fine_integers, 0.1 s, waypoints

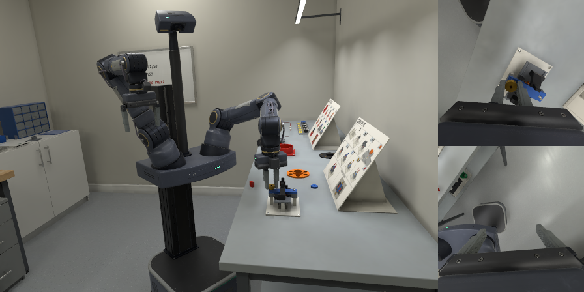R 270 -344 328, 0 0 -100, 0 -100 0, 110. L 596 -14 85, 0 1 -100, 48 88 1, 24. Base. Camera 1302 -805 511, -76 60 -25, 63 78 -6
26954,-34351,32830,-31401,-3,36,11000,59564,-1416,8510,7701,30449,108,2440,0,0,0

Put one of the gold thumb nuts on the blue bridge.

26984,-34306,32843,-31409,-2,17,11000,59579,-1435,8466,7764,30444,103,0,-25,121,-13
